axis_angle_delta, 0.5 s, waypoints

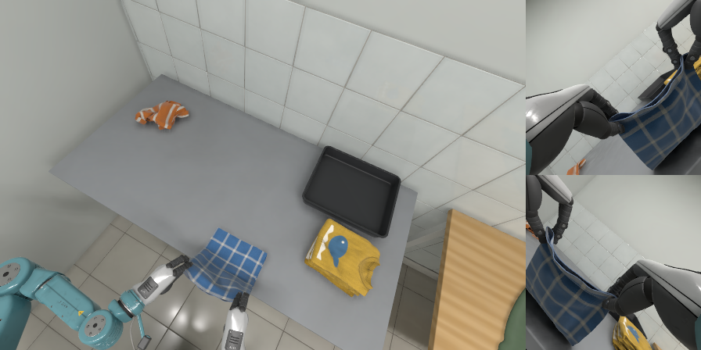R 560 -85 953, 63 16 -76, 73 19 66, 0, tips 16 37 125, 21 49 125, 4 46 125. L 561 93 957, 64 -15 -75, -73 18 -66, 0, tips 16 -37 125, 22 -53 126, 5 -50 127. Base. Camera 549 -97 1692, 45 16 -88, 45 -89 7

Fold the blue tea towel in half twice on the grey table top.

right position: -0.9 0.0 7.2; rotation: -0.24 0.97 0.01 10.3; thumb: 0.2 2.0 -0.8; index: -0.2 -1.4 -0.6; middle: 0.1 -0.6 -0.3
left position: -0.8 0.1 7.1; rotation: 0.22 0.98 0.00 10.7; thumb: 0.0 -1.3 -0.4; index: -0.1 0.7 -0.3; middle: 0.0 0.7 -0.3
